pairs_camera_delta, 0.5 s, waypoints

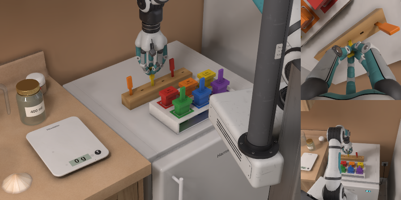R 4 -107 1708, 1 82 57, -62 -44 64, 9, tips 0 -10 148, 15 -5 148, 8 11 148, -8 11 148, -17 -6 147. Base. Camera 1001, -1 -82 -57

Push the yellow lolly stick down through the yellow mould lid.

position x=+0 y=+1 z=+0 rotation rx=+0.9 ry=+0.1 rz=-0.2 grip=-7 thumb thumb_x=+0 thumb_y=+15 thumb_z=-11 index index_x=-24 index_y=+9 index_z=-15 middle middle_x=-15 middle_y=-20 middle_z=-16 ring ring_x=+14 ring_y=-21 ring_z=-16 little little_x=+23 little_y=+7 little_z=-14 | base forward=+0 left=+0 turn_left=+0.0
